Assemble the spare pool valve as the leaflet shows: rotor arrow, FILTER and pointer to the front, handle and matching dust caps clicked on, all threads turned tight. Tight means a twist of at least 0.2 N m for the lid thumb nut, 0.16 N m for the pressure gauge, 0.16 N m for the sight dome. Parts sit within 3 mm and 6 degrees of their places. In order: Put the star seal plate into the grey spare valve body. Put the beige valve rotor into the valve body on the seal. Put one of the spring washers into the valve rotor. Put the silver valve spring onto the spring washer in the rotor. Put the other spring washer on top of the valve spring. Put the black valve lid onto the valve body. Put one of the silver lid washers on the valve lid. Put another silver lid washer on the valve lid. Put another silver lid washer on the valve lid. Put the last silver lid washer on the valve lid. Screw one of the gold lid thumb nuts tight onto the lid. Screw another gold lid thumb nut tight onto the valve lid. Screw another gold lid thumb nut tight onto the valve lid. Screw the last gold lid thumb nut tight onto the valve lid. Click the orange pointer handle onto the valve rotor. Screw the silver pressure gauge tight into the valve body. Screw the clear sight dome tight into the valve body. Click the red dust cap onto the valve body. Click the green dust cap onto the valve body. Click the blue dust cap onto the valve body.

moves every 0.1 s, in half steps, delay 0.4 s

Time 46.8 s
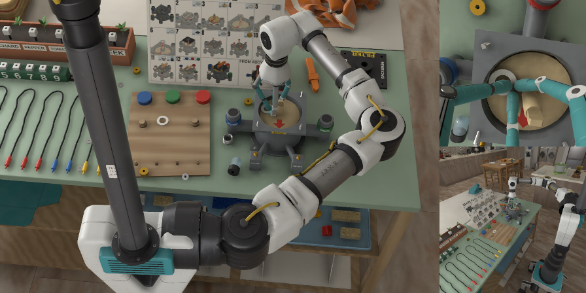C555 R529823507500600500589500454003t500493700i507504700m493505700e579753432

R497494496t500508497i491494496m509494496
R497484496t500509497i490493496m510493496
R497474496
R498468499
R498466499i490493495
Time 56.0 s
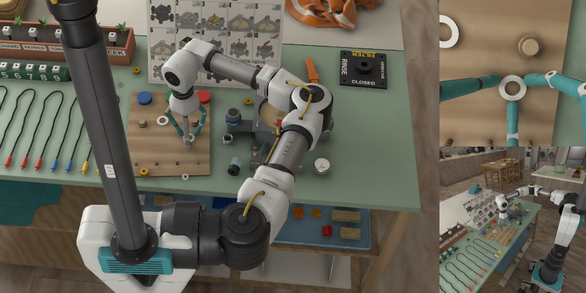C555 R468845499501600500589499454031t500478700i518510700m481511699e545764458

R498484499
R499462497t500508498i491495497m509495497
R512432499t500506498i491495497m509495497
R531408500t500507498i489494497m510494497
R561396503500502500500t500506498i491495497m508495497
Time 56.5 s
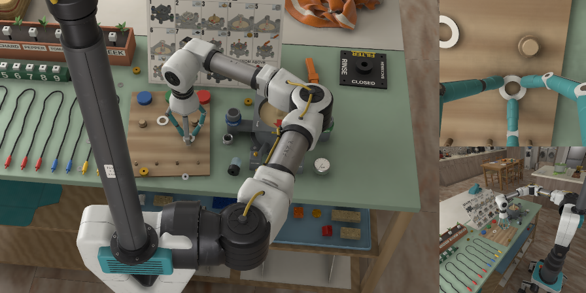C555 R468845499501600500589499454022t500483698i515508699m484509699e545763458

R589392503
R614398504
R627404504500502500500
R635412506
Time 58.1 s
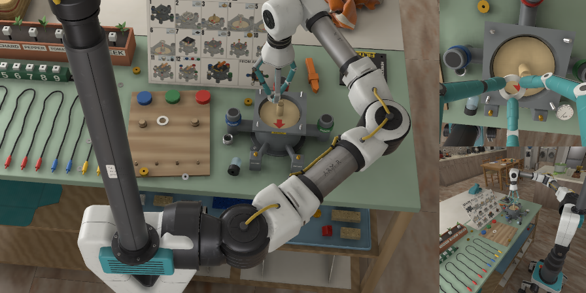C555 R532803503500600500587500450022t500483698i515508699m484509699e580746430

hold
hold
R496500498
R495500502
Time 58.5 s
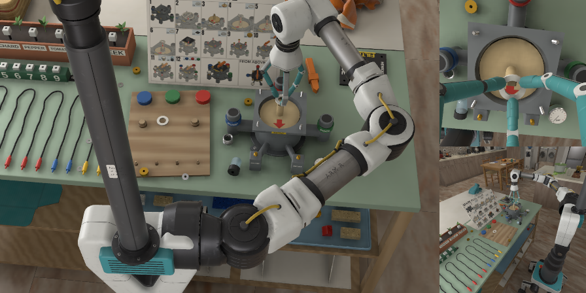C555 R535806503500600500587500450022t500483698i515508699m484509699e581748429

R495504502
R495508502
R498510499
R499512497
R499512497
R497512496
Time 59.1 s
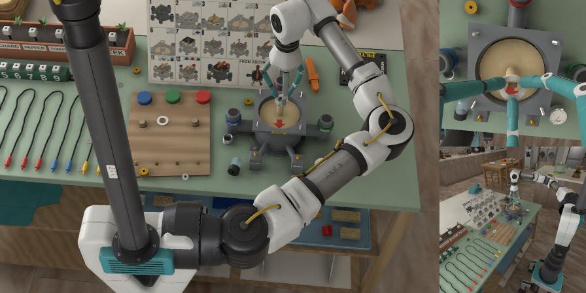C555 R535807504500600500587500450022t500483698i515508699m484509699e581748429

R496512498
R496510498
R498512499
R498512499
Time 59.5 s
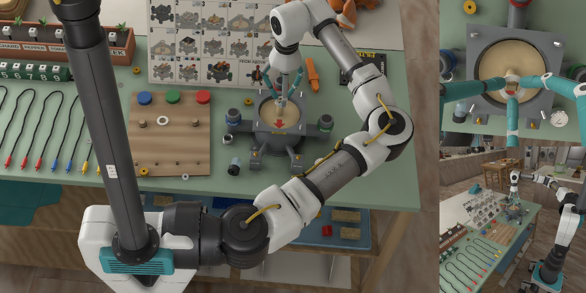C555 R535810504500600500587500450022t500483698i515508699m484509699e581749429

R499512497
R497512496
R497512496
R499512497
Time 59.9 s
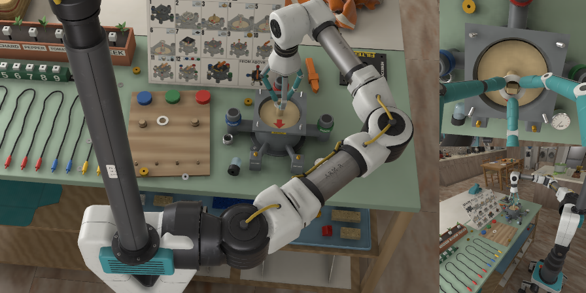C555 R535812504500600500587500450022t500483698i515508699m484509699e581750429

R498512499
R498512499
R496512498
R496512498
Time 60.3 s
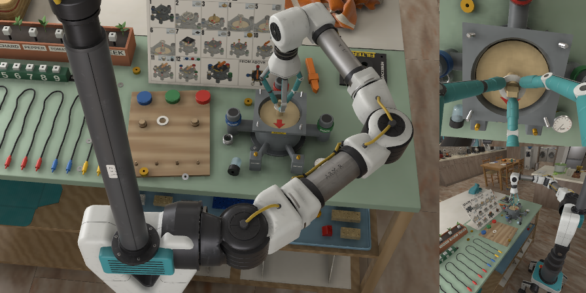C555 R535815504500600500587500450022t500483698i515508699m484509699e581751429

R497512496
R499510497
R499510497
R498510499
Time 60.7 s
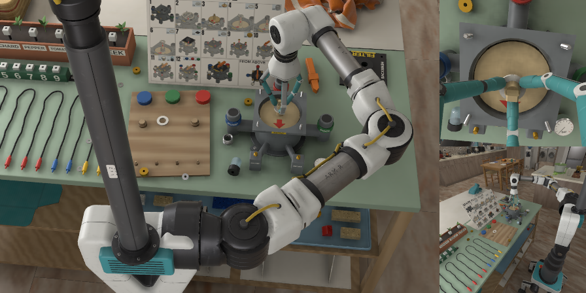C555 R535817504500600500587500450022t500483698i515508699m484509699e581752429

R498512499
R496512498
R497512496
R497512496
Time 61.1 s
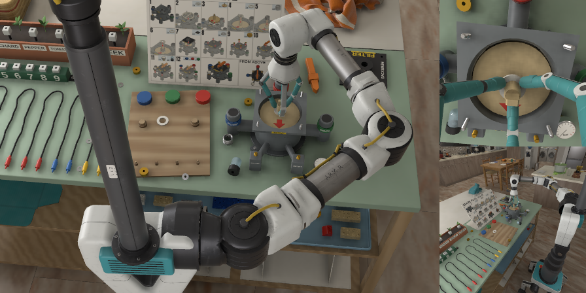C555 R535819504500600500587500450022t500483698i515508699m484509699e581753428

R499512497
R498512499
R498508499
R499498497
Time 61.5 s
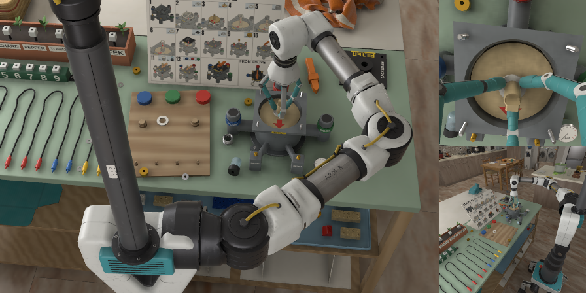C555 R535822504500600500587500450022t500483698i515508699m484509699e582754428

Rt500507498i490494497m510494497
hold
hold
R496498498
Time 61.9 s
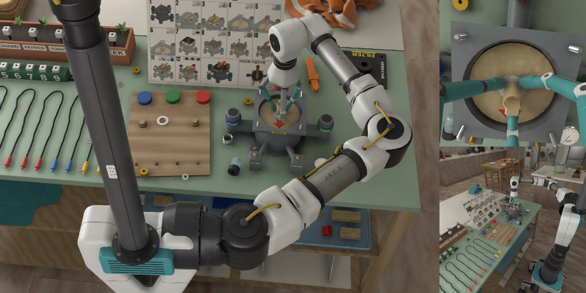C555 R535823504500600500587500450022t500483698i515508699m484509699e581754428

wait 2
R498496499t500504499i493497498m506496498
Rt500496500i501501499m499501499
R499494497t500490501i508505501m493504501
Rt500488501i510507501m491505501
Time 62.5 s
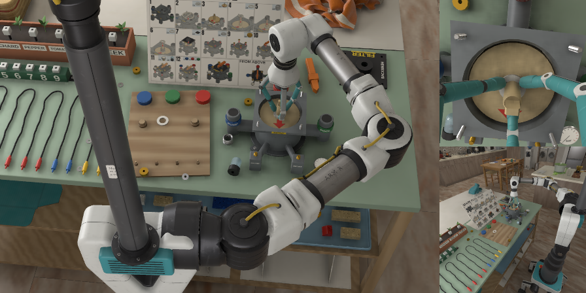C555 R535823504500600500587500450022t500483698i515508699m484509699e581754428

R497492496t500492501
R496490498m497502500
R496472498i501500500
R496448498
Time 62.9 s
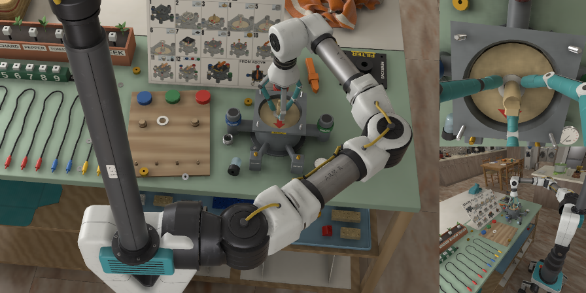C555 R535822504500600500587500450041t500473699i523513700m477513699e582754428

R493416497503502499500
R486390493503504499500
R452390479508508497500
R411410463512514495500
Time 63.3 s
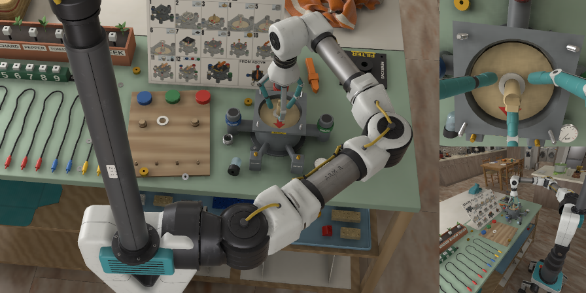C555 R535818504500600500587500450044t500471700i525514700m475514699e581753428

R375464450517516493500
R359516447519518494500e474494532
R364568451519518494500
R373600458518518495500
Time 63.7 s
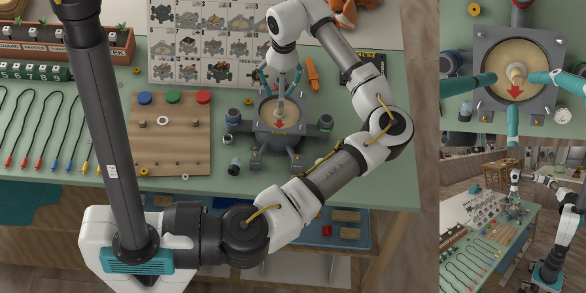C555 R526802501502600505584501446044t500471700i525514700m475514699e580747429

R395616469517518497500
R415622479517516497500
R441614489514514498500
R462604497513512500500
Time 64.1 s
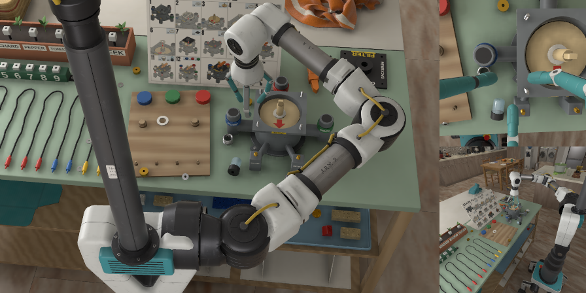C555 R507810495507599514579503439044t500471700i525514700m475514699e575747436

R480584504509508500500
R492566507507506499500
R497542505
hold
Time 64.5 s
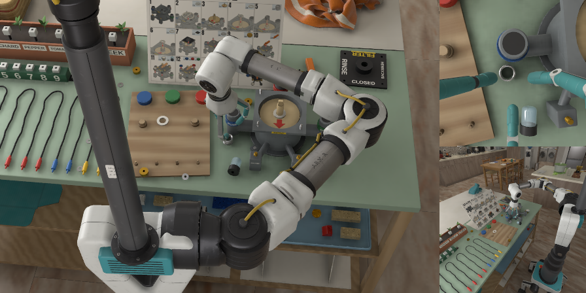C555 R496829493511597522573507432044t500471700i525514700m475514699e570755442

hold
R498498499502500501500
hold
hold
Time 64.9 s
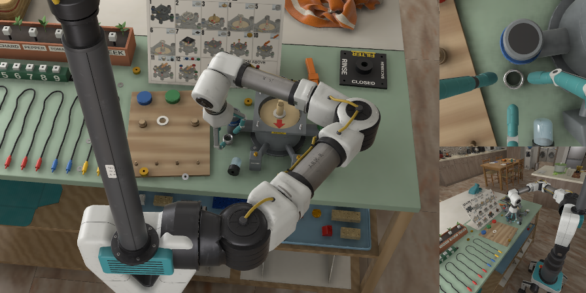C555 R496838494512596524571509431044t500471700i525514700m475514699e569759443

R504508502t500501500i498499500m501499500e504498495
R506520505t500507498i492495498m508495498
R507528508t500502500i499500500m501499500
R505532509
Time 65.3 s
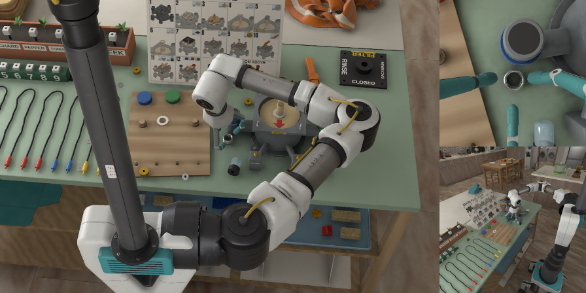C555 R496838495511596525571510431044t500471700i525514700m475514699e569760443

R503528508
R502522505
R501512503
hold
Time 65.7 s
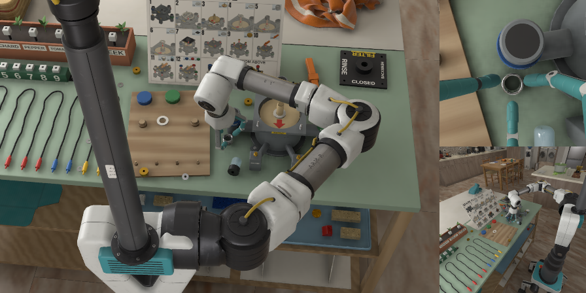C555 R497842496511596525571509431038t500474699i522513699m478513699e569760442

hold
hold
Rt500503500i498498500m502499500
Rt500505500i496497500m504498500
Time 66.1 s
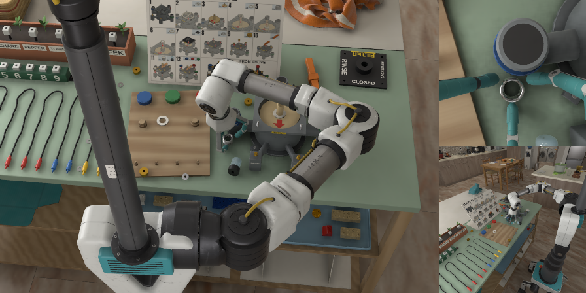C555 R497846497511596525571510431040t500474699i523514700m477513699e569762442

Rt500505500i496497500
Rt500505500i496498500m504498500
Rt500505500i496498500m504498500
Rt500500499i496498500m499500500
Rt500502499i498499499m502499499
Rt500506498i493496498m507495498
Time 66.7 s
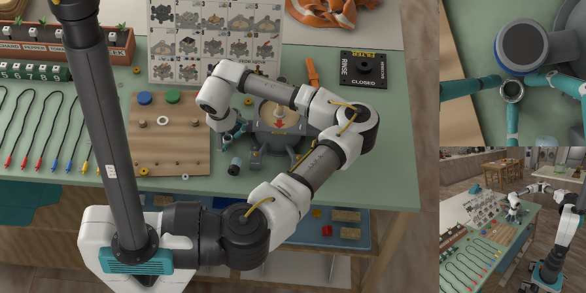C555 R497846497511596525571510431032t500478700i519511700m480512699e569762442

Rt500511497i489494496m513492496
Rt500509498i491495497m511493497
R496496498t500508498
R495488496
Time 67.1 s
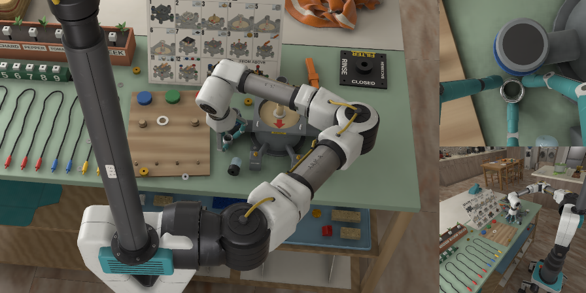C555 R497846497511596525571510431029t500480699i517510699m481512699e569762442

R495476493
R494466490
R495462488
R495472491
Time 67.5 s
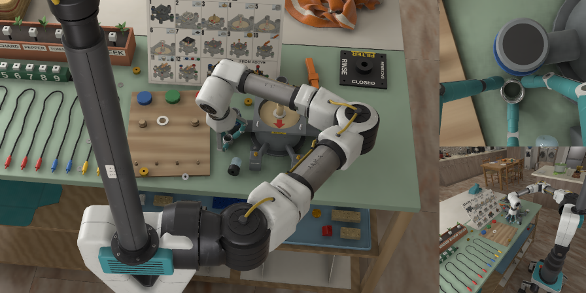C555 R497846497511596525571510431027t500481699i516509699m481511699e569762442

hold
hold
hold
R496476494
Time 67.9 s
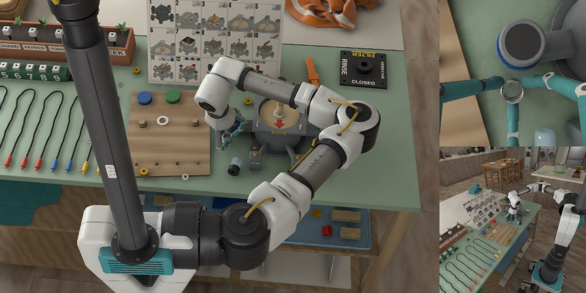C555 R497841496511596525571510431027t500481699i516509699m481511699e569760442

R495454488
R497424483
R504404482498502499500
R522386486496504500500
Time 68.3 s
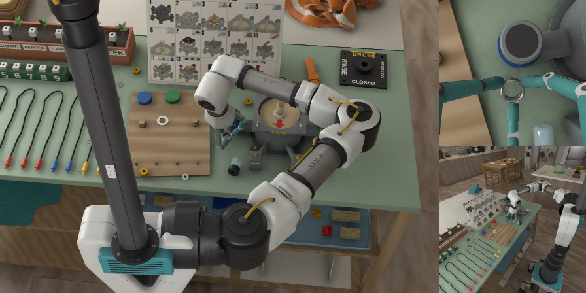C555 R496839495511596525571510431027t500481699i516509699m481511699e569759442

R541374493e529446467
R566376506496504500500e537446456
R588384516496504500500
R604408528494504499500
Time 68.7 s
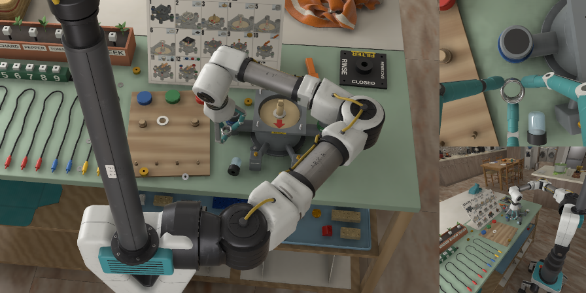C555 R497825493511596524571509430027t500481699i516509699m481511699e571754441

R611430536494504499500t500507498i491496497m511492496
R610452540
R602472536496504498500
R588488534
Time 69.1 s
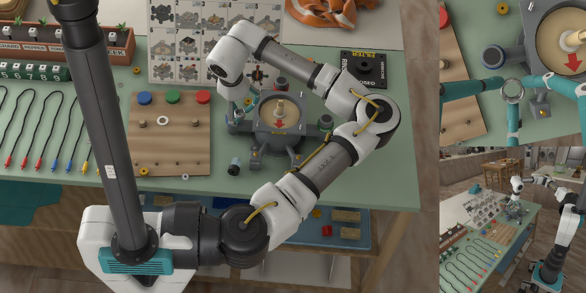C555 R510807495511597521569508428027t500481699i516509699m481511699e577746433

R571502528498502499500
R548514521
R528522511
R512518503
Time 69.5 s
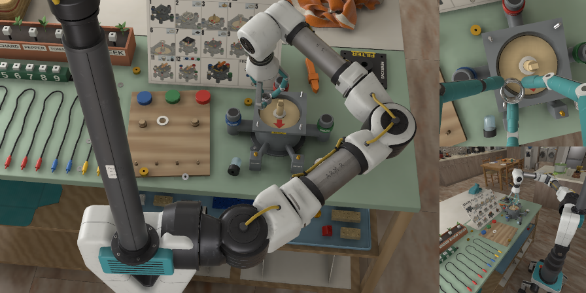C555 R528801501512598518568506427027t500481699i516510699m481511699e582745427

hold
Ri493495498
R496498498
hold
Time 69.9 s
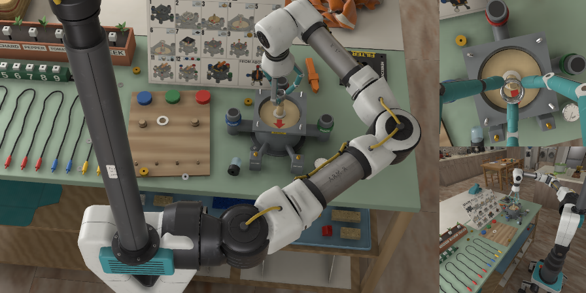C555 R535804504512598518568505427027t500481699i516510699m481511699e583747425

hold
hold
Ri491495497m512492496
R497498496m513492496
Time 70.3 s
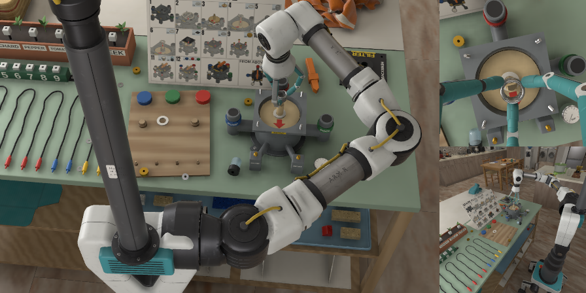C555 R535805504512598518568505427027t500481699i516509699m481511699e584747425

R497500496t499508498m513492495
R500504496t499508498
R499508497t499508498i490495497m513491495
R499510497t499508498
R496512498t499509498m513491495
R496512498t499509498i489495496
R497512496t499509498m514490495
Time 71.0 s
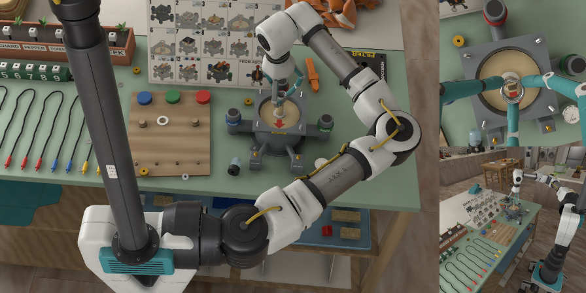C555 R535806504512598518568505427027t500481699i516509699m482511699e584747425

R499512497
R499512497
R498512499
R496512498
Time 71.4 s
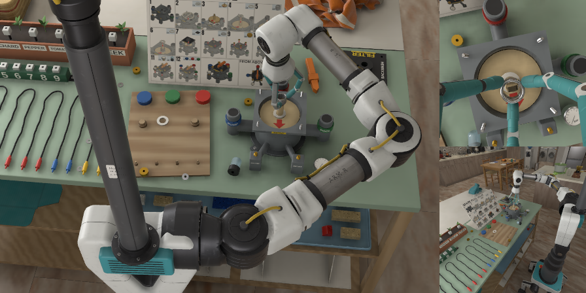C555 R535808504512598518568505427026t500481699i516509699m482511699e584748424

R496512498
R496512498
R499512497
R499512497t499510497i490494497
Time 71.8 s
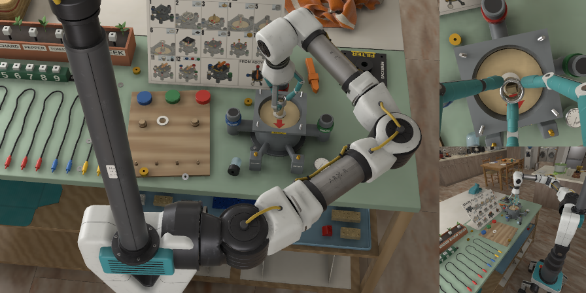C555 R535811504512598518568505427026t500481699i516509699m481511699e584749424

R499510497
R496510498
R496510498
R496512498
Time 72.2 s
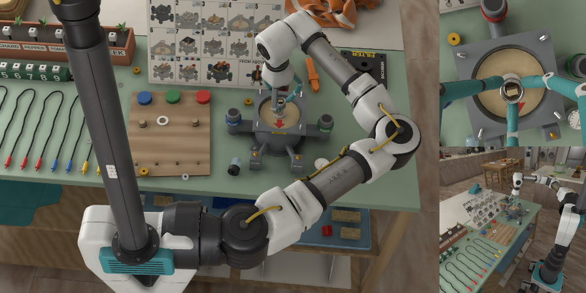C555 R535813504512598518568505427026t500481699i516509699m482511699e584750424

R498512499
R498512499t499510497
R499512497t499510497
R497512496t499510497
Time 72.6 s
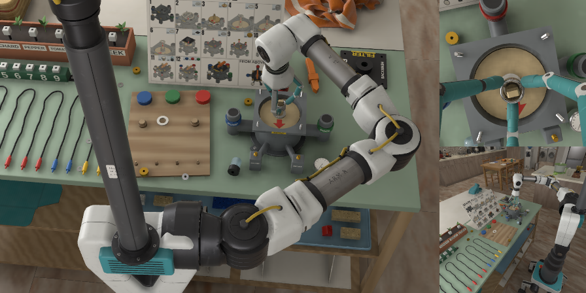C555 R535815504512598518568505427026t500481699i516509699m482511699e584751424

R497512496t499511497i489494496
R496512498
R498512499e501498498
R498510499
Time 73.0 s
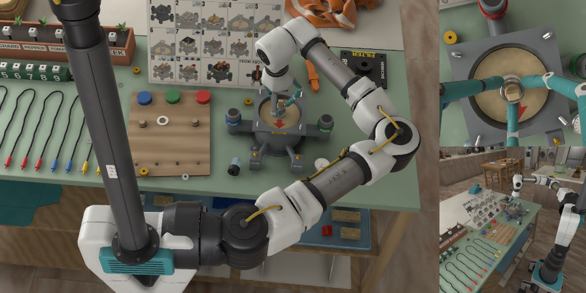C555 R535818504512598518568505427026t500481699i516509699m482511699e584752424

hold
R497502496
hold
hold
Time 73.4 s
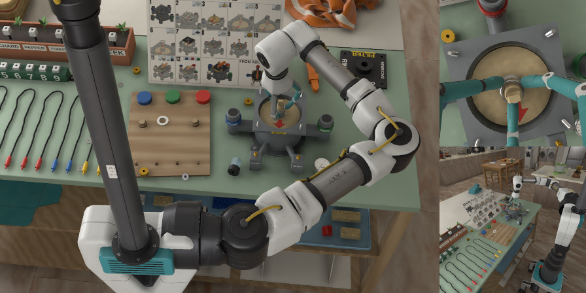C555 R535820504512598518568505427026t500481699i516509699m482511699e584752424

Rt499508498i492496498m511492497
R499496497t500503499i497499499m504497499
Rt500499500i501500500m499500500
R497494496t500499500i501500500m499501500
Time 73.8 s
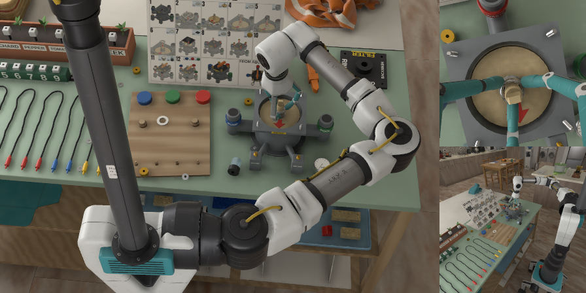C555 R535820504512598518568505427028t500481699i517510699m481511699e585752424

R496494498t500498500i501501500m499501500
R496488498t500498500i502501500m498501500
R496470498t500494500i505503500m495502500
R496448498t500494500i506503500m495502500
R492422498t500495500i505503500m498501500
R478408500499500502500
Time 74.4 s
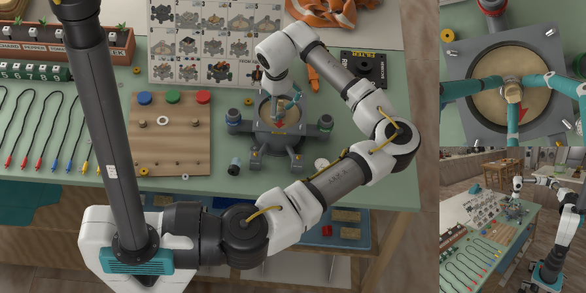C555 R535820504512598518568505427033t500478699i519511699m479513700e584752424

R437424507496498503500
R395452515494496504500
R362490519490494502500
R349514522490494502500e417496593
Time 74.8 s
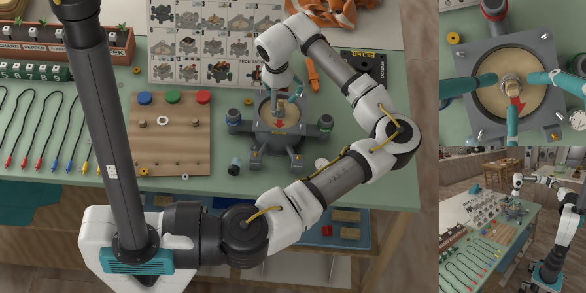C555 R533808504511598518568506427044t500472699i525514699m475514700e584749425

R346532519489494504500
R348540520491494505500
R351550519493494505500
R353554520493494505500
